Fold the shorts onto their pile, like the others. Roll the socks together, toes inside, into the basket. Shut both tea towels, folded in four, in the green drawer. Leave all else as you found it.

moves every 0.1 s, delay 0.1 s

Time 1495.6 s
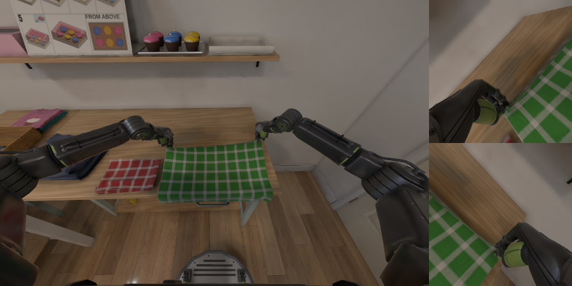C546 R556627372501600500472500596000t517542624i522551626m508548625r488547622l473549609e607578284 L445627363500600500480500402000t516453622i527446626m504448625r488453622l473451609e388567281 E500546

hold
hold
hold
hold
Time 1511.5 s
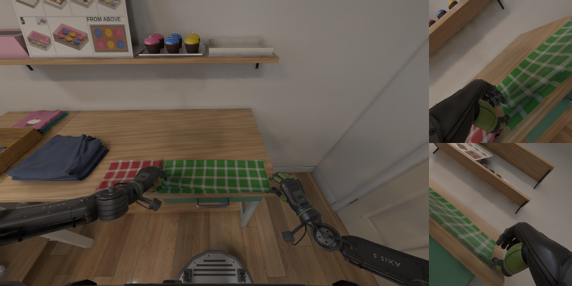C546 R562637320480571568480429568028t515525624i521568625m504568625r488568622l472570609e630582232 L446636322506596527481527406029t515476625i521431626m504431626r488430622l473429609e372572255 E500546

R510497498 L497490498
R510497498 L497489498
R510497498 L498489498i500501500
R509497498 L498490498
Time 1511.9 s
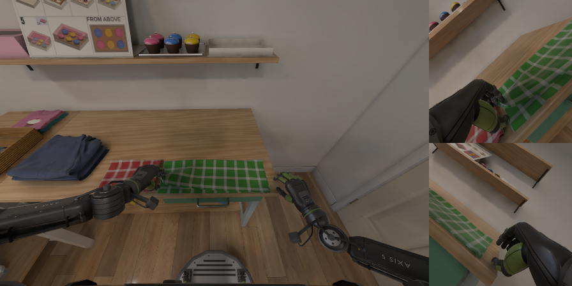C546 R566636319480571568480429568028t515525624i521568625m504568625r488568622l472570609e631577232 L445632322506596527481527406029t515476625i521431626m504431626r488430622l473429609e371570253 E500546

R507496497 L498490499
R505495497 L498489499
R503494498 L499489498
R503494498 L499489498
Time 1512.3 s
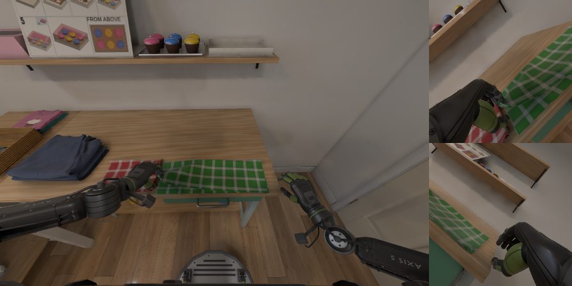C546 R570634318480571568480429568028t515525624i521568625m504568625r488568622l472570609e633573232 L444628321506596527481527406029t515476625i521431626m504431626r488430622l473429609e370567252 E500546

R503493497 L498489498
R503493497 L498489498
R503494498500499500500 L499490498
R503494498 L499491498
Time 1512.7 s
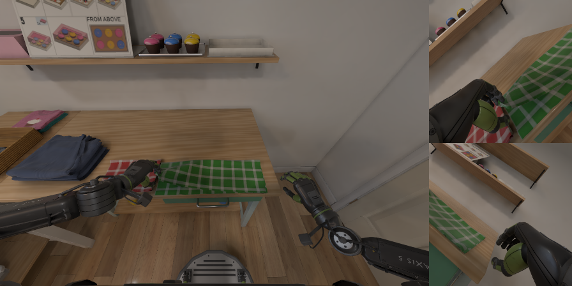C546 R571632317480571568480429568028t515525624i521568625m504568625r488568622l472570609e634569233 L444623321506596527481528406029t515476625i521431626m504431626r488430622l473429609e369565250 E500546

L499493499i500500499
hold
L500499500
hold
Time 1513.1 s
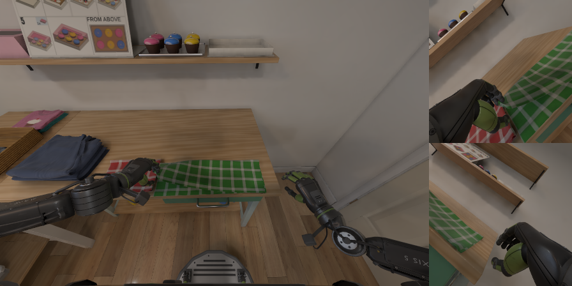C546 R572630317480571567480429568028t515525624i521568625m504568625r488568622l472570609e634566233 L443620320506596527481527406029t515476625i521431625m504431626r488430622l473429609e369564249 E500546

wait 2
L498504498498499501500i500500501
L497509496496499501500
L496511495495499501500
L496511495495498501500
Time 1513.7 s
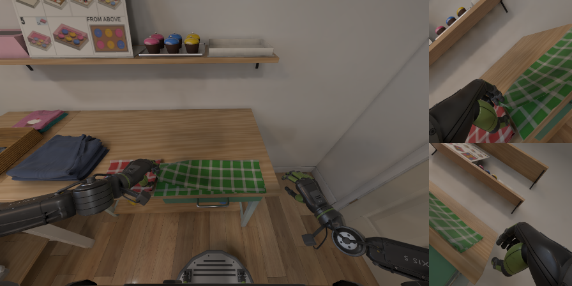C546 R572631317480571567480429568028t515525624i521568625m504568625r488568622l472570609e634566233 L443623320505597524481525405029t515476625i521431626m504431626r488430622l473429609e369565250 E500546

L496511495496498501500
L496511495496498500500
L496511496495498500500
L497511496495499501500
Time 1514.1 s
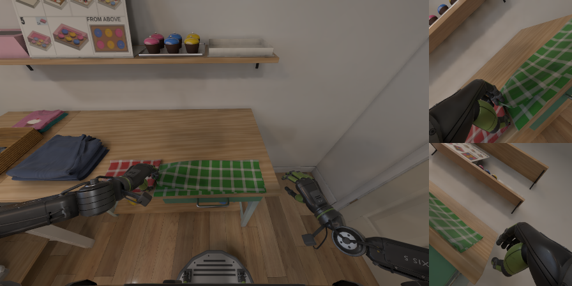C546 R572631317480571567480429568028t515525624i521568625m504568625r488568622l472570609e634566233 L441628317503598518484518403029t515476625i521431626m504431626r488430622l473429609e369565250 E500546

L498511496495499501500
L500512496496498501500
L502512497496499501500
L502511497496499501500
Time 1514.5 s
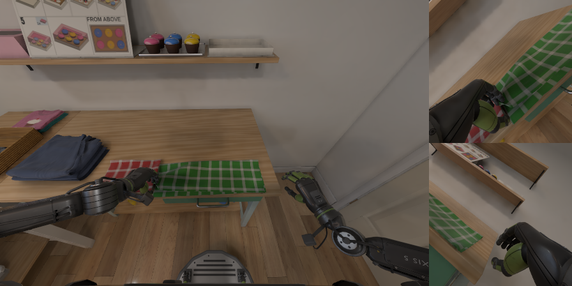C546 R572631317480571567480429568028t515525624i521568625m504568625r488568622l472570609e634566233 L440633315502599511486511402029t515476625i521431626m504431626r488430622l473429609e370567252 E500546

L500506498
hold
hold
L501500498
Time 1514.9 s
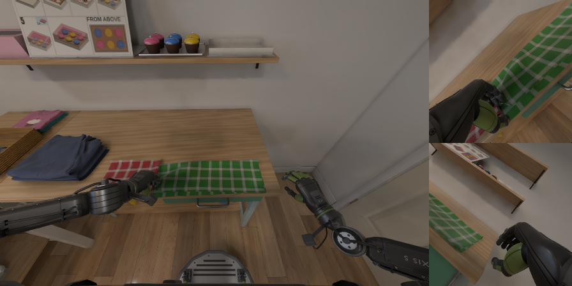C546 R572631317480571567480429568028t515525624i521568625m504568625r488568622l472570609e634566233 L441636315501600507487507401029t515476625i521431626m504431626r488430622l473429609e371569253 E500546

L501500496
L502500495
L501500495
L502501495
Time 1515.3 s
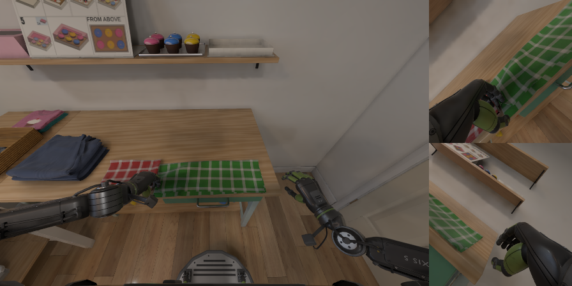C546 R572631317480571567480429568028t515525624i521568625m504568625r488568622l472570609e634566233 L441637313501600507487507401029t515476625i521431626m504431626r488430622l473429609e371569253 E500546

L501501495
hold
L500499498
L500499499
